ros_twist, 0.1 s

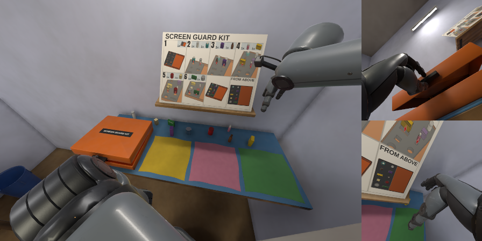R 629 5 377, 0 0 -100, 100 0 0, 96, tips 17 -13 122, 29 106 123, 6 107 125, -18 107 121. L 133 571 89, 90 41 -16, -15 -7 -99, 5, tips 17 -31 123, 25 -61 125, 6 -44 75, -13 -41 66. Base. Head 35 42. Camera 119 49 630, 61 43 -67, 57 -82 0

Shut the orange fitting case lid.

right_twist: {linear: {x: 0.000, y: 0.000, z: 0.000}, angular: {x: 0.00, y: 0.00, z: 0.00}}
right_gripper: {position: 0.096}
right_thumb: {thumb_x: 0.000, thumb_y: 0.000, thumb_z: 0.000}
right_index: {index_x: 0.000, index_y: 0.000, index_z: 0.000}
right_middle: {middle_x: 0.000, middle_y: 0.000, middle_z: 0.000}
right_ring: {ring_x: 0.000, ring_y: 0.000, ring_z: 0.000}
left_twist: {linear: {x: -0.005, y: -0.009, z: -0.069}, angular: {x: 0.06, y: -0.16, z: 0.00}}
left_gripper: {position: 0.002}
left_thumb: {thumb_x: 0.000, thumb_y: 0.000, thumb_z: 0.000}
left_index: {index_x: 0.000, index_y: 0.000, index_z: 0.000}
left_middle: {middle_x: 0.000, middle_y: 0.000, middle_z: 0.000}
left_ring: {ring_x: 0.000, ring_y: 0.000, ring_z: 0.000}
cmd_vel: {linear: {x: 0.000, y: 0.000}, angular: {z: 0.00}}
head: {pan: 0.00, tilt: 0.00}
